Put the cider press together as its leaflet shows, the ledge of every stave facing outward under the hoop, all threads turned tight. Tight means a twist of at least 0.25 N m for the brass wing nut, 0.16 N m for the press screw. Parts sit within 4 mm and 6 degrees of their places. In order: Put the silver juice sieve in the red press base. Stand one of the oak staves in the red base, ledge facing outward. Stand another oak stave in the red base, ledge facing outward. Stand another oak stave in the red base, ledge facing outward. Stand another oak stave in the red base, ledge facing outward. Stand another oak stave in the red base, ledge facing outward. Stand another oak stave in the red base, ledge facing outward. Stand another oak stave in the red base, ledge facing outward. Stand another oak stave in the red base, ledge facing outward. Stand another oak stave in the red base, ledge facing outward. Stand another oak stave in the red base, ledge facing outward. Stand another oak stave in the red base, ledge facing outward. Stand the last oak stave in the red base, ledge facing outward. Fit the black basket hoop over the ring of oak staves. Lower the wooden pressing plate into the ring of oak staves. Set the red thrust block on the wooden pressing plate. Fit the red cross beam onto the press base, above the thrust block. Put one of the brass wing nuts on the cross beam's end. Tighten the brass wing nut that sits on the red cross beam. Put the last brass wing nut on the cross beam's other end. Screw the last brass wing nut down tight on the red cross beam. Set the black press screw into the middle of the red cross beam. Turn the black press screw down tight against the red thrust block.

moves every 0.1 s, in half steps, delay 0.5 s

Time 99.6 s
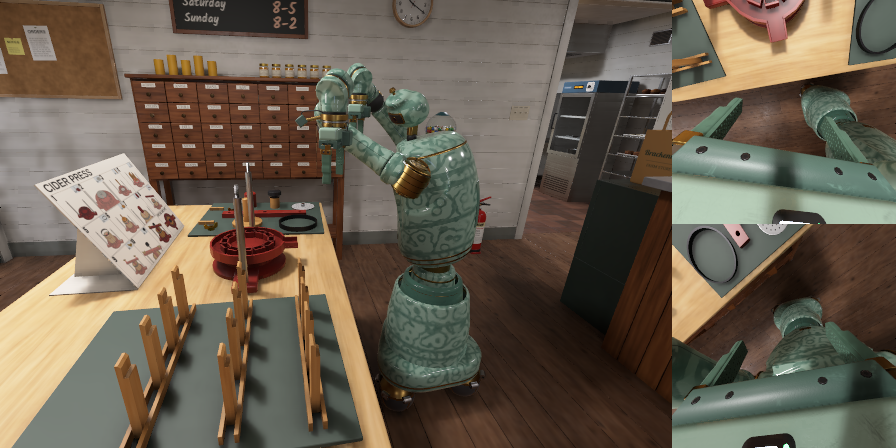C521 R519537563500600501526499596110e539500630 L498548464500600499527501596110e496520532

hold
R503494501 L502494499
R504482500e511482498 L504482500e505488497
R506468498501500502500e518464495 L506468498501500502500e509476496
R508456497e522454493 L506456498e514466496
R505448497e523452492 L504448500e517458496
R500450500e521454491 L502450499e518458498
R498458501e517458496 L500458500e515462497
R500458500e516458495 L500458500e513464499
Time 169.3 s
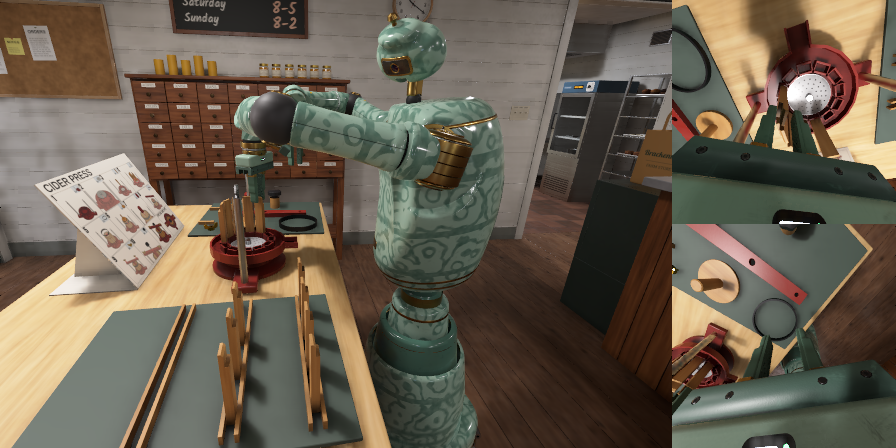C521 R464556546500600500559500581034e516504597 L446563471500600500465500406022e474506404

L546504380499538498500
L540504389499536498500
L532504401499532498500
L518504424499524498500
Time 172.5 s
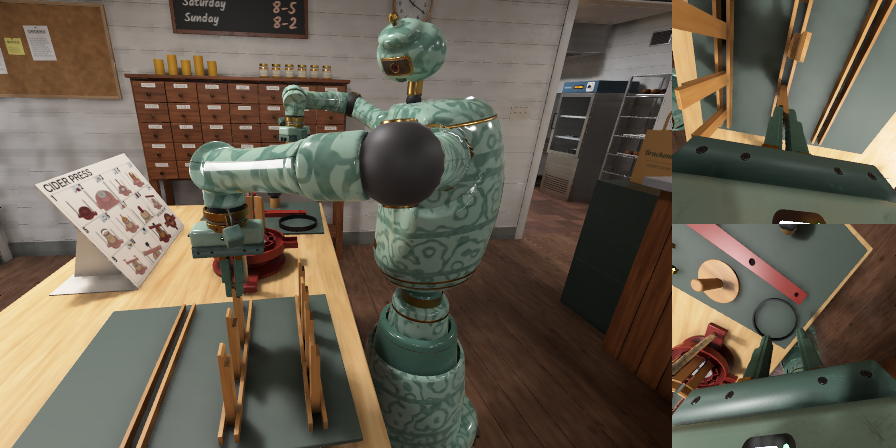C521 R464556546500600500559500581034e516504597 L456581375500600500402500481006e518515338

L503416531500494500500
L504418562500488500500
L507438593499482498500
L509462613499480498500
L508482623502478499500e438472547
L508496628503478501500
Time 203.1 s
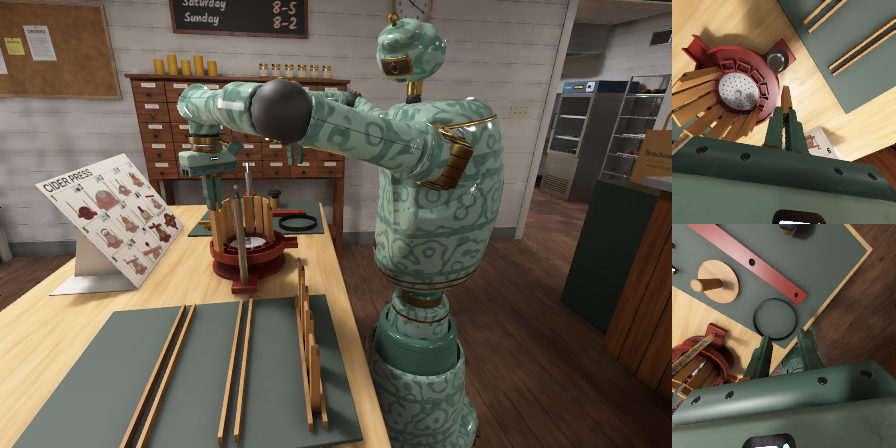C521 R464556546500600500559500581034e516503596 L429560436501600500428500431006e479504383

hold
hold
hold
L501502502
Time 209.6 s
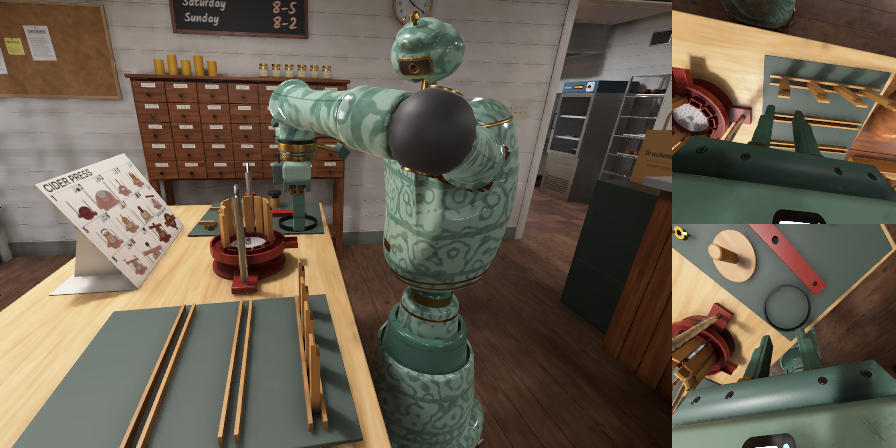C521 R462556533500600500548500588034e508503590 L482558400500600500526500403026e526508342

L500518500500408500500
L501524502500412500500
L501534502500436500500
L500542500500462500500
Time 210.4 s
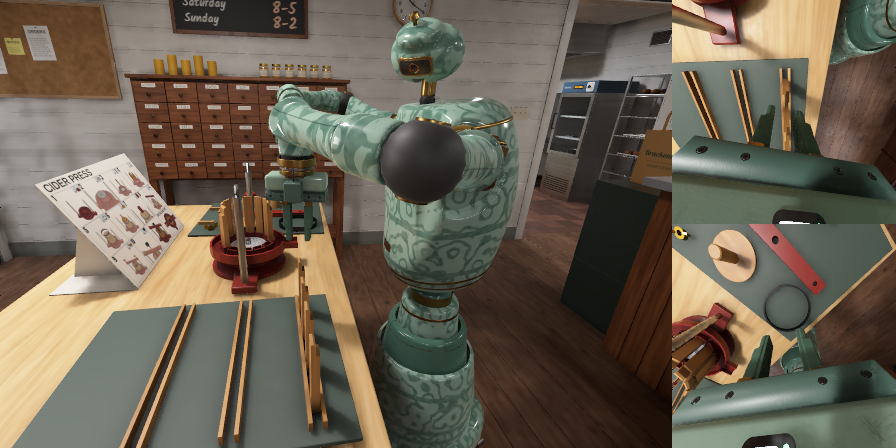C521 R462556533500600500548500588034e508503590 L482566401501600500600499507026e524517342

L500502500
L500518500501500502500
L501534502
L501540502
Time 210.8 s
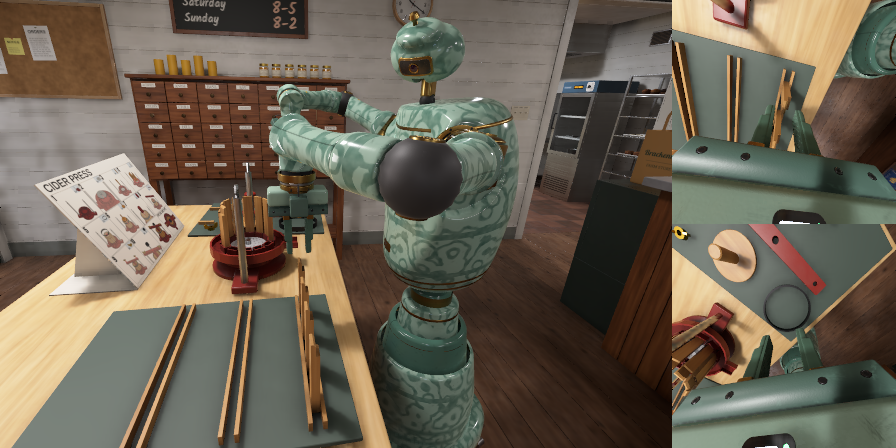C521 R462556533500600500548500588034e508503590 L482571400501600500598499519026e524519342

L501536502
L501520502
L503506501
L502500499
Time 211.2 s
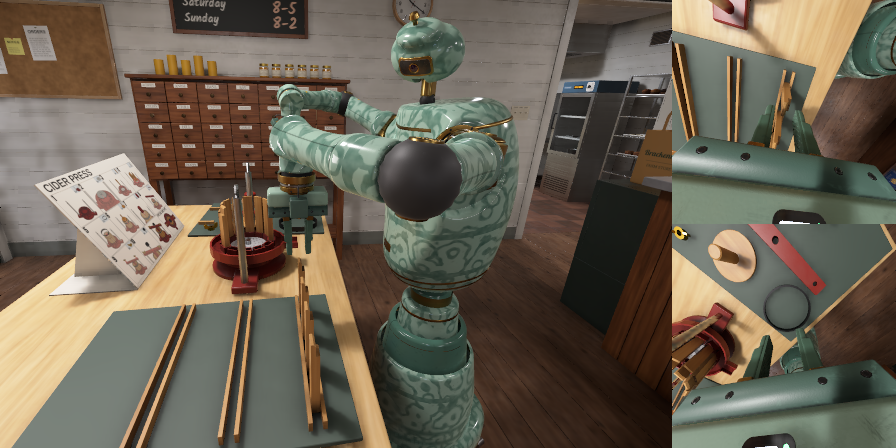C521 R462556533500600500548500588034e508503590 L482574401500600500598500519026e524521341

L502498499500500500474
L500498500
hold
hold
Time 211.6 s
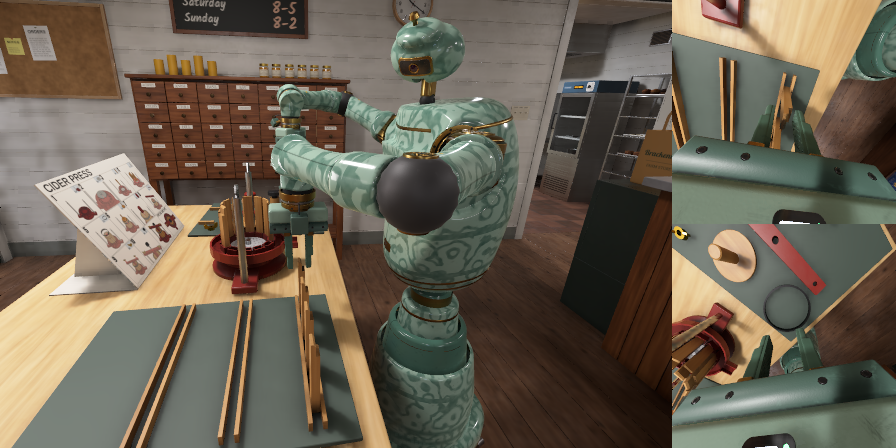C521 R462556533500600500548500588034e508503590 L482580401500600500598500519026e524524341

hold
hold
L500466500
L498432504500506500500e496460505
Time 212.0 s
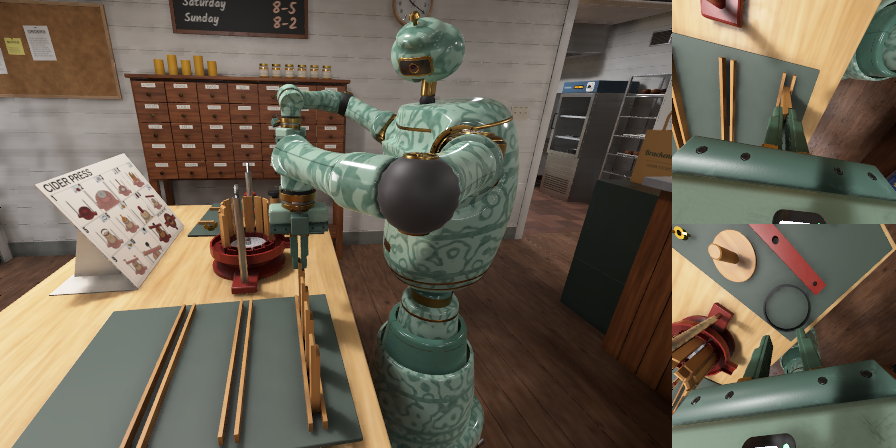C521 R462556533500600500548500588034e508503590 L482580401500600500598500519006e524524341

L484420522500530500500
L467424545498556501500
L449442566498578501500
L437462579500594500500
L430482588500600500500
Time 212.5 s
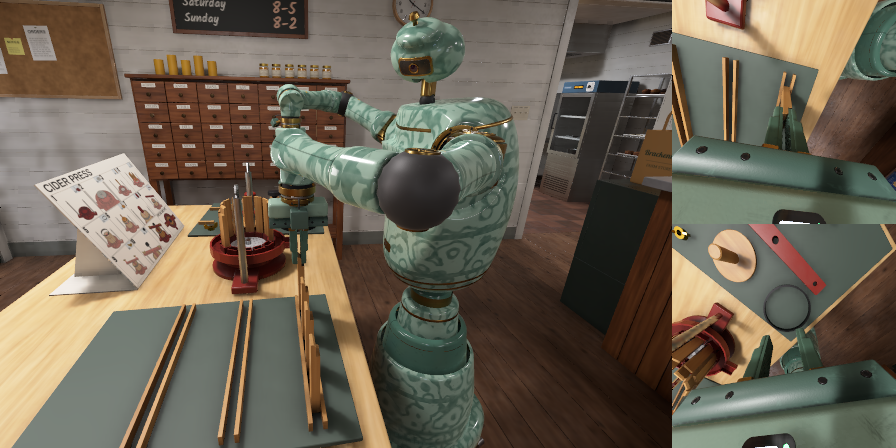C521 R462556533500600500548500588034e508503590 L482573401500600501599500517006e524520342

L428494591501602502500
L425500591501602502500
L424500589501602502500
L424500589501602502500
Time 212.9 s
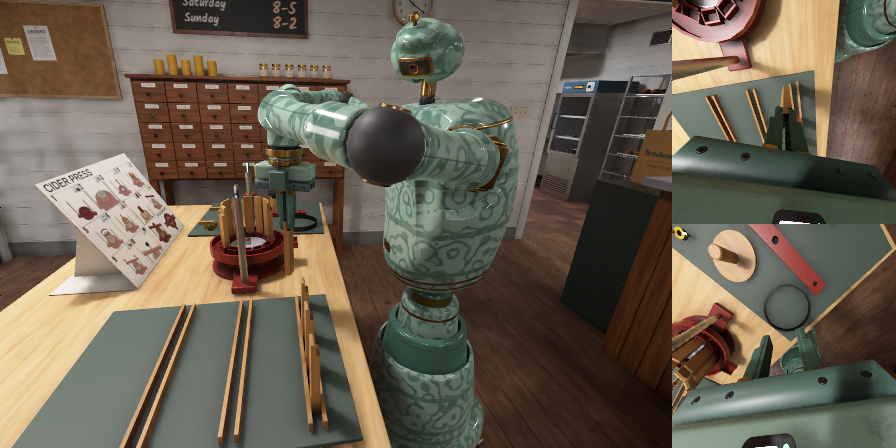C521 R462556533500600500548500588034e508503590 L469559417501600500588499453006e511510354

L424502585501600502500
L426506559502588503500
L435508528502570503500
L453512490501542502500
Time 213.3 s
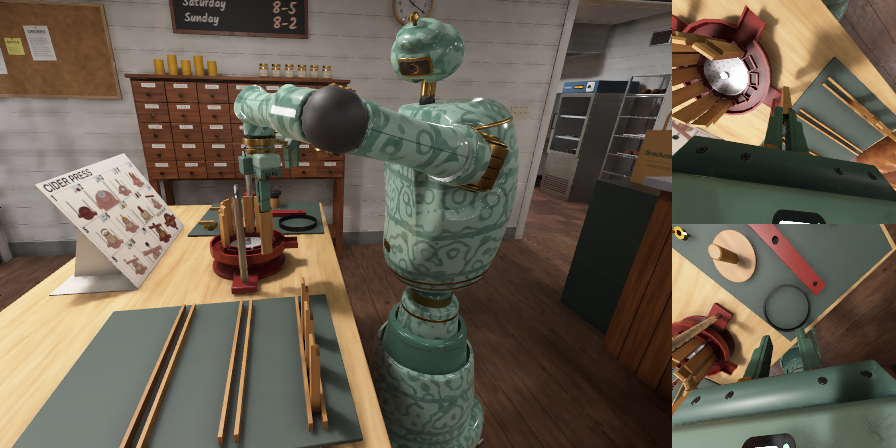C521 R462556533500600500548500588034e508503590 L455559435501600499538499408006e497505376

L472512463501516502500
L488508470
hold
L502500499498500501500
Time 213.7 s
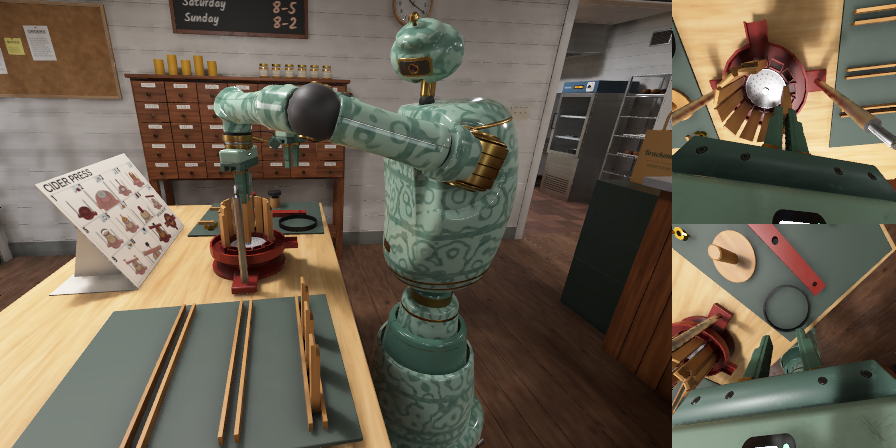C521 R462556533500600500548500588034e508503590 L440560448501600500473500404006e491505397

L500500500
hold
L502504499
L500506500
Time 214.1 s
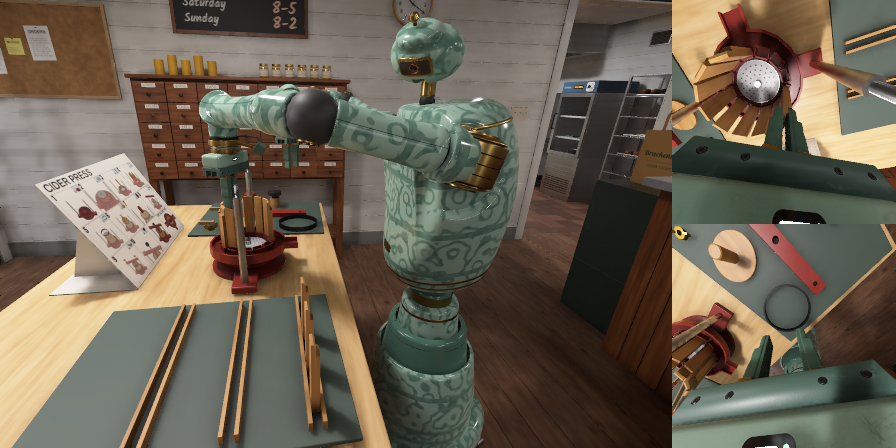C521 R462556532500600500548500588034e508503590 L436562443500600500466500406006e491506395

L500508500
L500510500
L500510500
L500512500
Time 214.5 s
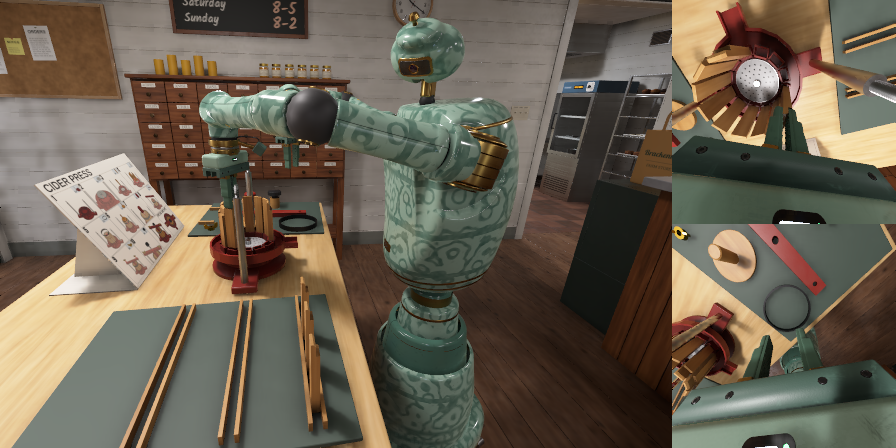C521 R462556533500600500548500588034e508503590 L436562443500600500466500406006e491506396

L500510500
L500510500
L500510500
L500510500
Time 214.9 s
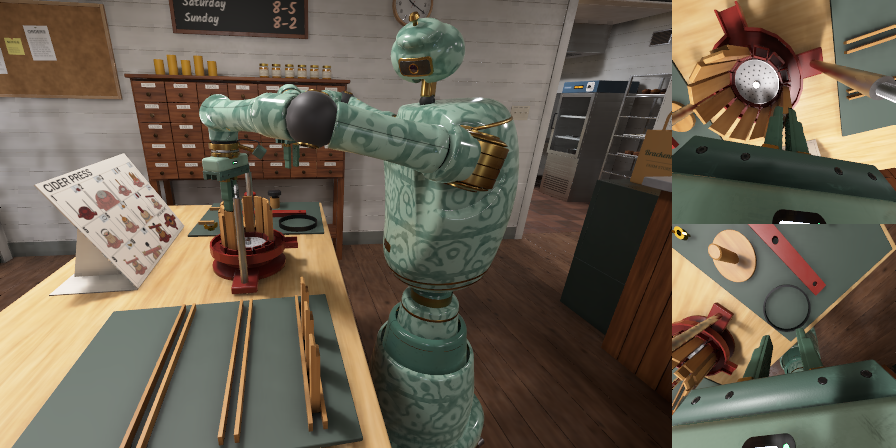C521 R462556533500600500548500588034e508503590 L436565443500600500466500406006e490508396

L500506500
hold
hold
L500502500500500500516
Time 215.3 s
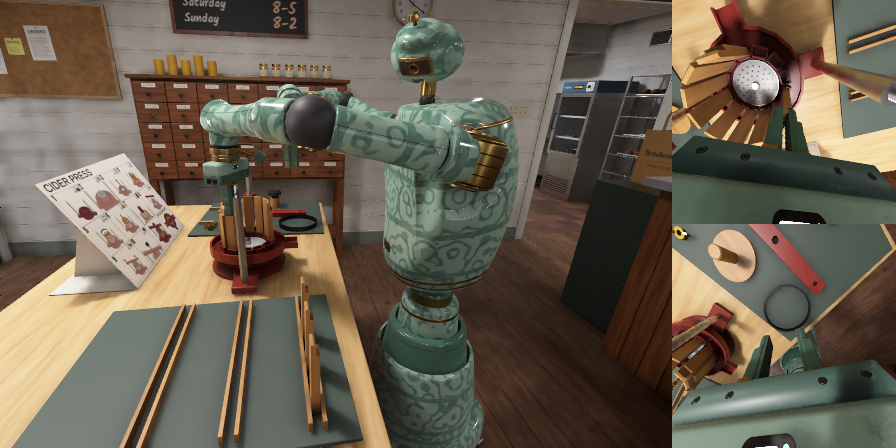C521 R462556533500600500548500588034e508503590 L436567443500600500466500406006e490509395

hold
hold
hold
L503480501
L504450500
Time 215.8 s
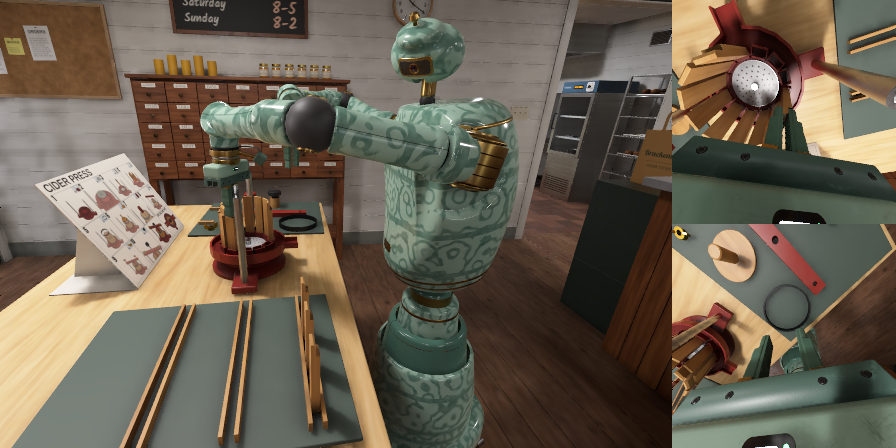C521 R462556533500600500548500588034e508503590 L435568443500600500466500406017e490510395

L531444492500510500500
L574464479500528500500
L594488468500534500500
L587500465502532499500
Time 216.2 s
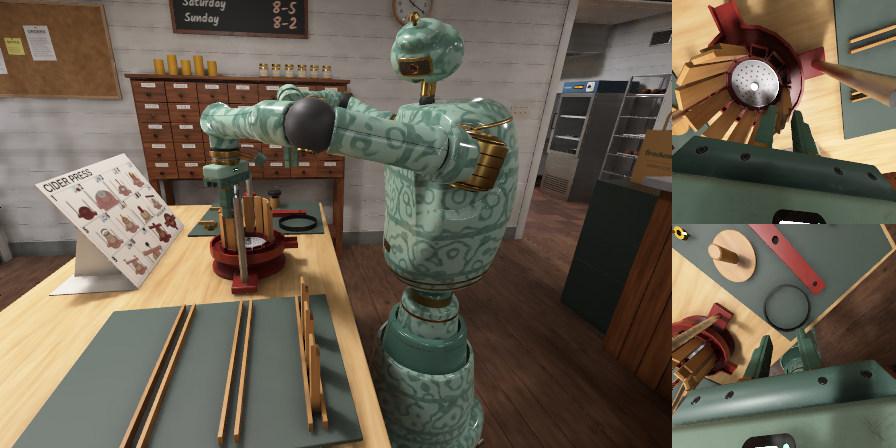C521 R462556533500600500548500588034e508503590 L435567443500600500466500406022e490509395

L567504467501526497500
L545502471499520498500
L537502455499522498504
L547506422501532497500
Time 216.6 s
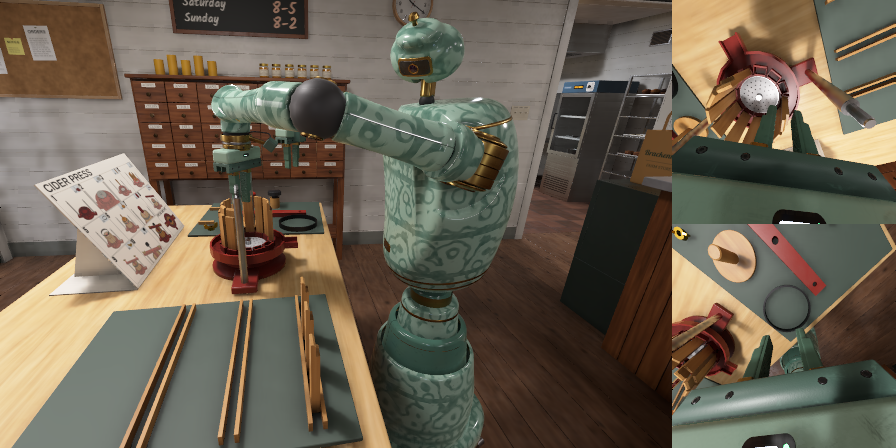C521 R462556533500600500548500588034e508503590 L448559439499600500451499413022e495502383

L557510399501540497500
L560512390500544500500
L560512390499544498500
L562512389499544498500
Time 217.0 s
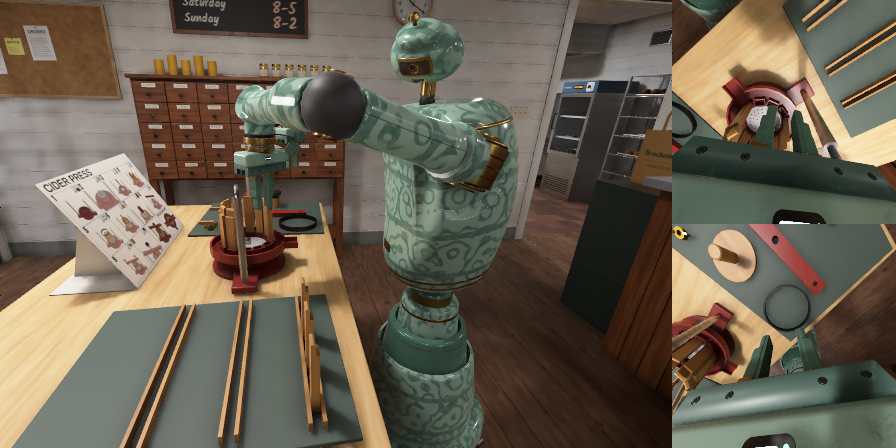C521 R462556533500600499548500588034e508503590 L460559431499600500436499423026e501501371

L561512387499544498500
L561514387499544498500
L550526408499536498500
L532542442499524498500
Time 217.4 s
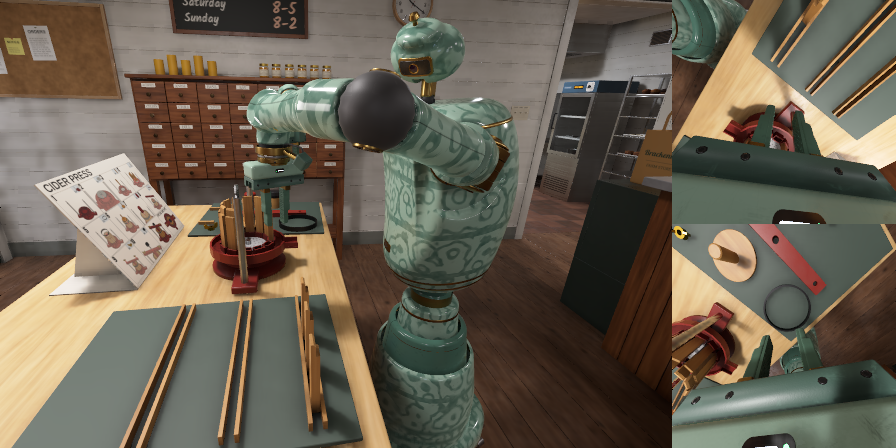C521 R462556533500600500548500588034e508503590 L472562408499600501415500447026e517503350

L515540471499512498500
L506522491499504498500
hold
hold
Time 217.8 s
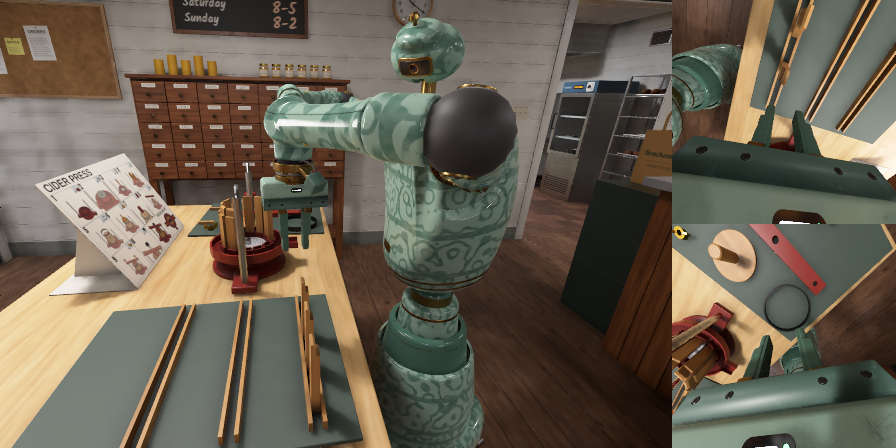C521 R462556532500600500548500588034e508503590 L484566385499600501403499476026e539509336

hold
L498516497
L498534497497500499500
L501540497
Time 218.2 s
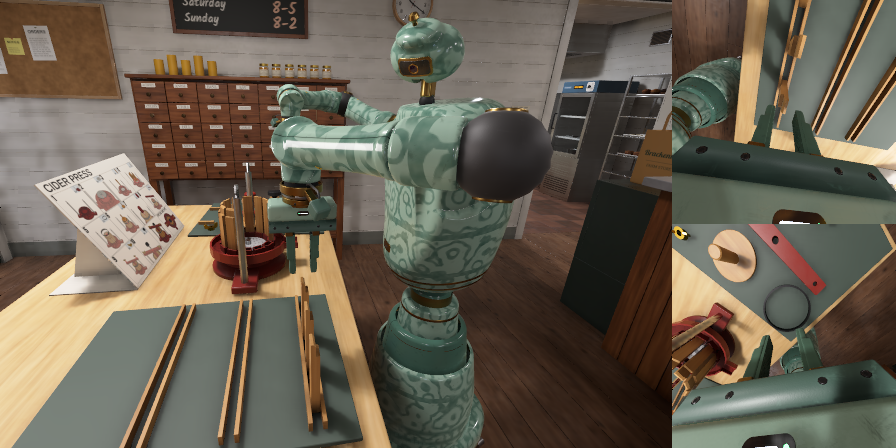C521 R462556533500600500548500588034e508503590 L486572381500600501402500481026e542512334

L502536499
L500520500
hold
hold
L503498501500500500474
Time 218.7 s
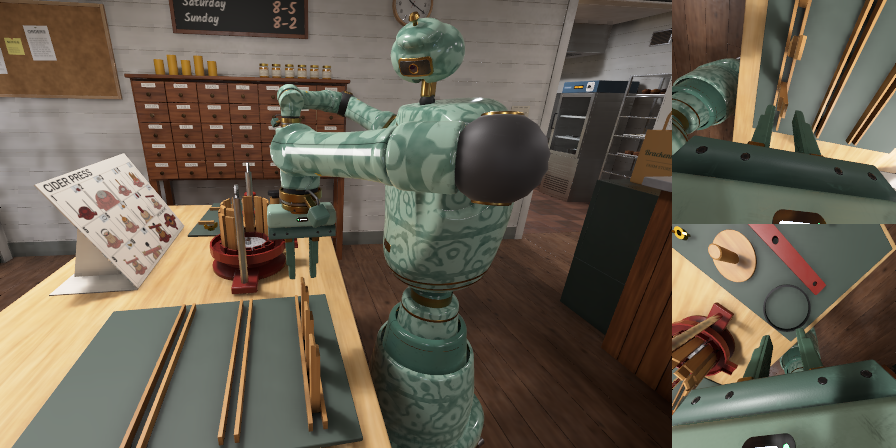C521 R462556533500600500548500588034e508503590 L486576381500600500402500481026e541514334

hold
L500500500
hold
hold
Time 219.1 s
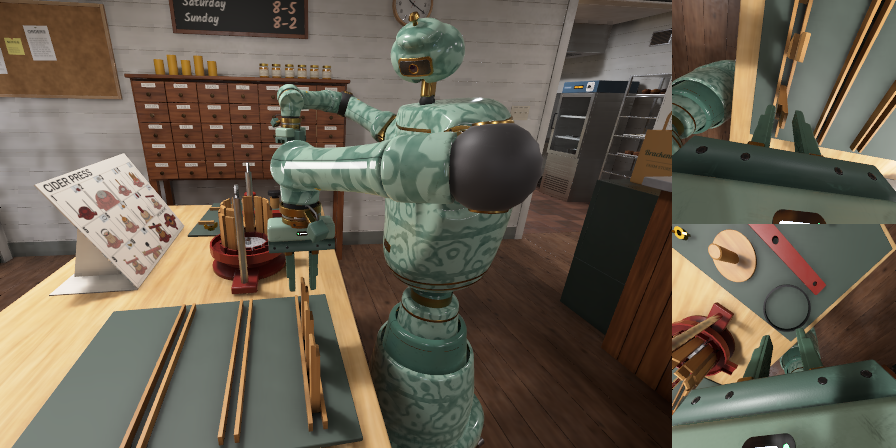C521 R462556533500600500548500588034e508503590 L486580380500600499402500481026e540515334

hold
L500466500
L499432506501502502500
L490418528500508500500
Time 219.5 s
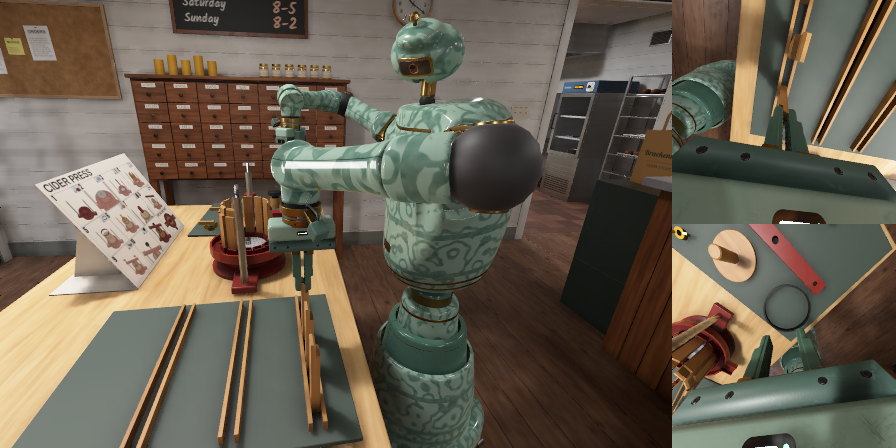C521 R462556533500600500548500588034e508503590 L486580380501600499402501481006e540515334

L476422556500516500500e453448530
L463442583500522500500
L454462603500526500500
L451482612502528499500
L449496616503528501500
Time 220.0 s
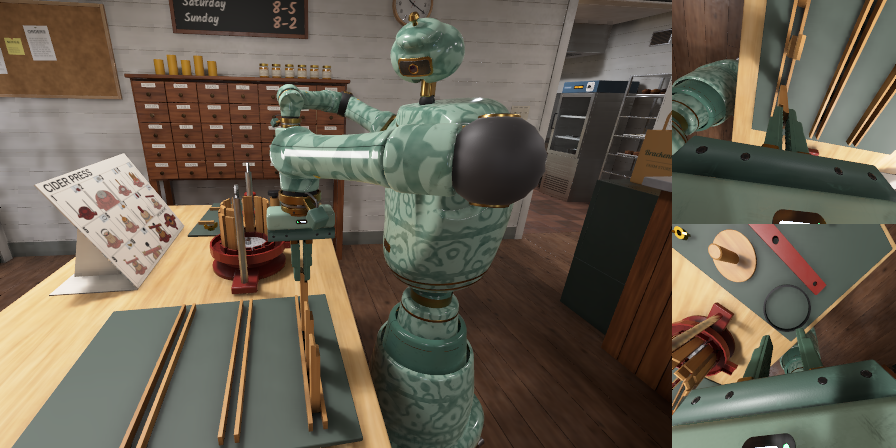C521 R462556533500600500548500588034e508503590 L485571382500600500402500482006e539510335

L450500618503528501500
L450500618501528502500
L449500616501528502500
L451502612504526502500
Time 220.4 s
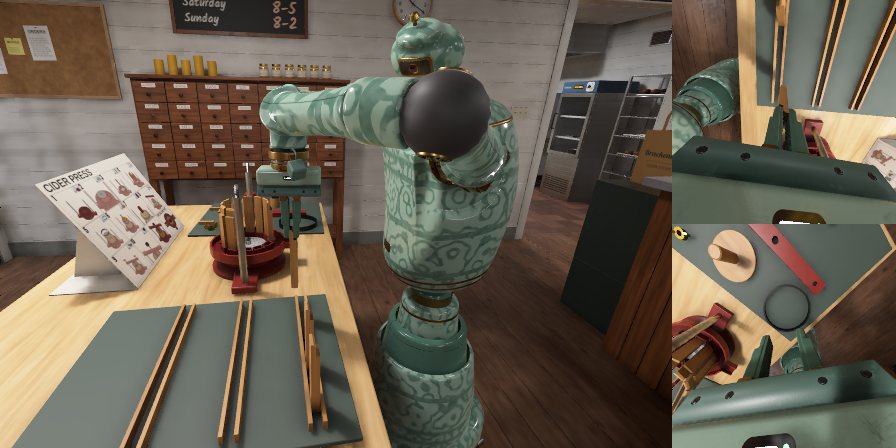C521 R462556533500600500548500588034e508503590 L477559401501600499400501500006e521500349

L457506596504520502500
L466508577501512502500
L471510562
L476512548501502502500
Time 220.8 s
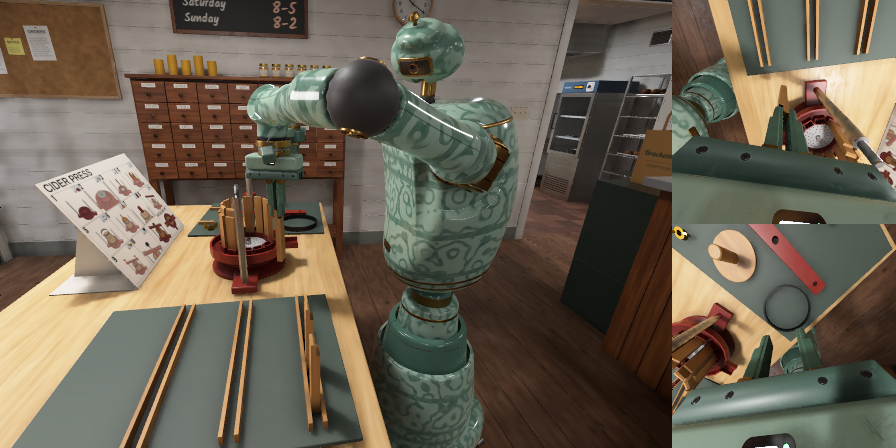C521 R462556533500600500548500588034e508503590 L466559427501600499402501521006e503498370

L487508528
hold
L501500497
hold
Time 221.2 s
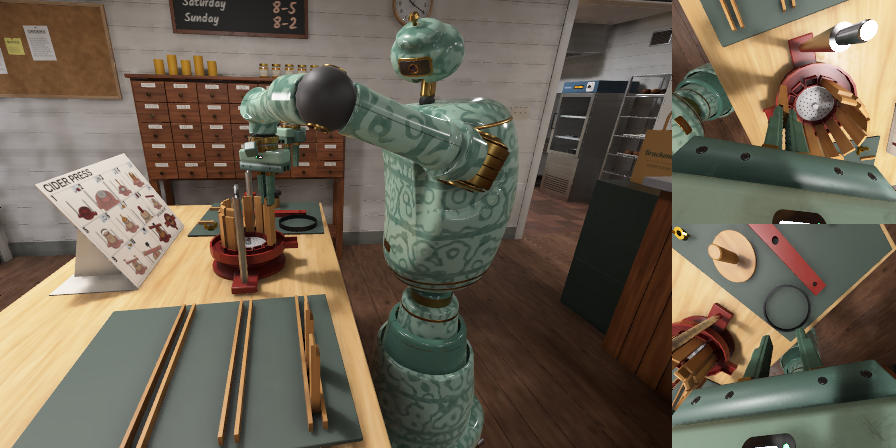C521 R462556533500600500548500588034e508503590 L457560447501600500406501534006e495500387

hold
hold
L500502500
L499504498
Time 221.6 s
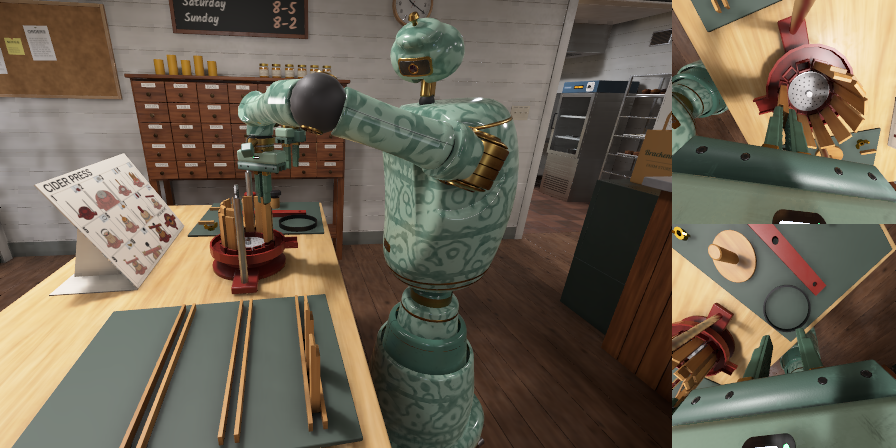C521 R462556533500600500548500588034e508503590 L455562452500600500406500534006e493501391

L499508498
L499510498
L502510499
L500510500
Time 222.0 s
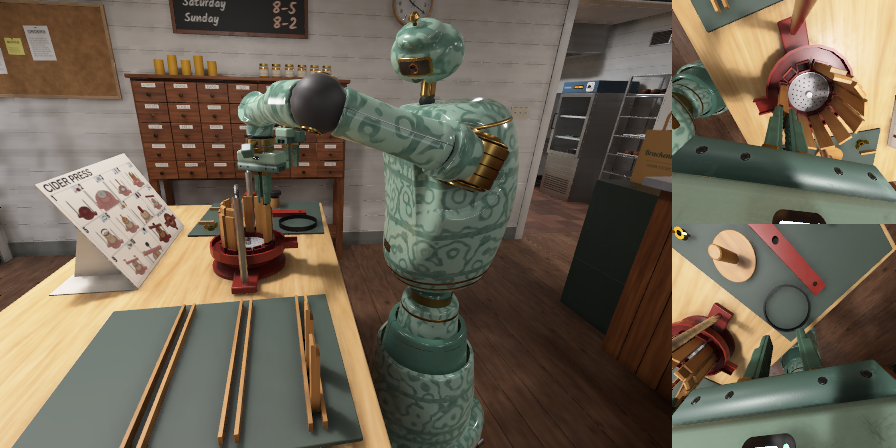C521 R462556533500600500548500588034e508503590 L454562452500600500406500534006e493501391

L500510500
L500510500
L500510500
L502510499
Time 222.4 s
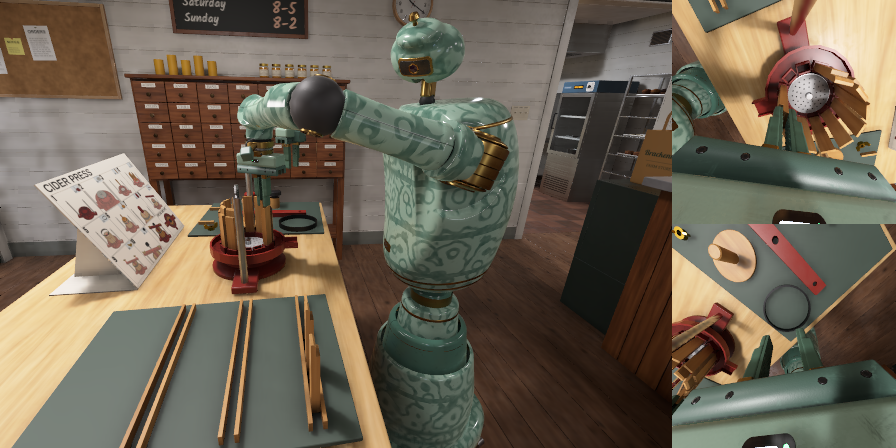C521 R462556533500600500548500588034e508503590 L454564452500600500406500534006e493502391

L503508501
L501504502
hold
hold
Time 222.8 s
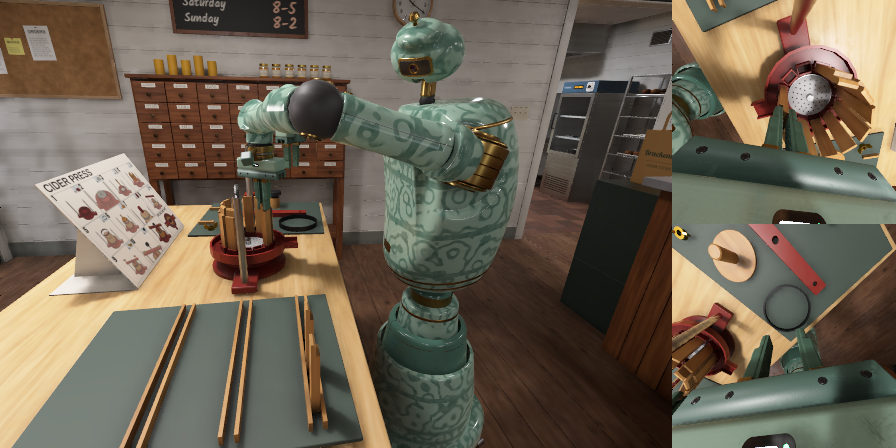C521 R462556533500600500548500588034e508503590 L454567452501600500406500534006e492504391

L500502500501500502516
hold
hold
hold
